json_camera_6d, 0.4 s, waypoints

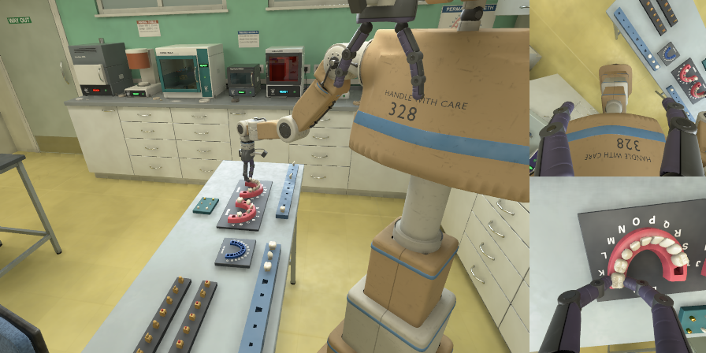R -71 7 1353, 2 90 44, -31 42 -85, 14, tips 0 -15 145, 0 15 146. L 190 -158 512, 3 89 46, -67 -33 67, 126, tips 0 75 146, 0 -74 147. Base. Camera 679, -3 -89 -46
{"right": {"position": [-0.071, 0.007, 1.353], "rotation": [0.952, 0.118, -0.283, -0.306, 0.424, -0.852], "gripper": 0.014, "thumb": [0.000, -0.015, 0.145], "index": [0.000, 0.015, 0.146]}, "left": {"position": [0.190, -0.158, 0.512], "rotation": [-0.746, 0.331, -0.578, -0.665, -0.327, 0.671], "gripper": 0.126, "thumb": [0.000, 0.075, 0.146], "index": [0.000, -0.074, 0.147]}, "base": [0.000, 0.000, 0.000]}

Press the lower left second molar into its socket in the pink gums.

{"right": {"position": [-0.071, 0.001, 1.350], "rotation": [0.952, 0.118, -0.283, -0.306, 0.424, -0.852], "gripper": 0.000, "thumb": [0.000, 0.011, 0.131], "index": [0.000, -0.024, 0.122]}, "left": {"position": [0.190, -0.158, 0.512], "rotation": [-0.746, 0.331, -0.578, -0.665, -0.327, 0.671], "gripper": 0.126, "thumb": [0.000, 0.075, 0.146], "index": [0.000, -0.074, 0.147]}, "base": [0.000, 0.000, 0.000]}
